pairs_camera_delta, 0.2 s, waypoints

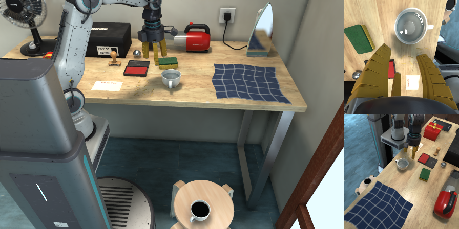R -71 -242 1092, 3 74 67, 14 66 -74, 67. Camera 1521, 0 -76 -65

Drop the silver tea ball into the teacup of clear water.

position x=-20 y=-27 z=+30 rotation rx=+0.0 ry=-6.6 rz=-6.2 grip=-1
